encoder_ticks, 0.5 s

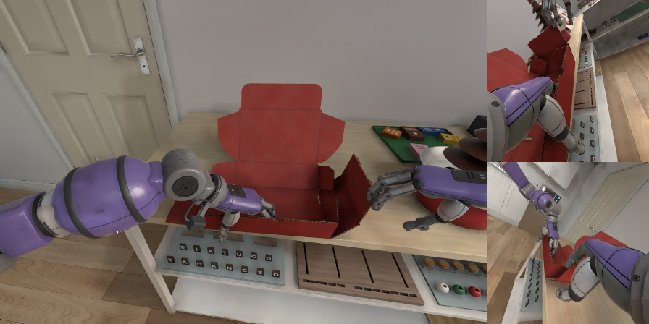R joints 60 34 11 104 89 -97 -43, 499 -232 885, 14 35 -93, 36 85 38, 53, tips 15 16 124, 21 78 125, 6 90 127, -13 82 123. L joints 93 44 -69 109 70 -56 -3, 507 45 775, 3 -3 -100, -46 89 -4, 96, tips 15 10 123, 21 -106 124, 6 -115 124, -13 -107 121. Torso joints 301. Base. Camera 204 12 1197, 80 11 -60, 13 -99 0
2725,2439,2171,3228,3060,946,1557,53,15,16,124,21,78,125,6,90,127,-13,82,123,3109,2546,1258,3290,2841,1415,2016,96,15,10,123,21,-106,124,6,-115,124,-13,-107,121,301,0,0,2048

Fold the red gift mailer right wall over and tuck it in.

2852,2456,2124,2975,3069,920,1395,36,15,16,124,21,78,125,5,50,113,-10,102,120,3113,2537,1248,3277,2838,1394,2023,91,16,8,123,21,-105,124,1,-98,127,-13,-106,121,301,0,0,2048
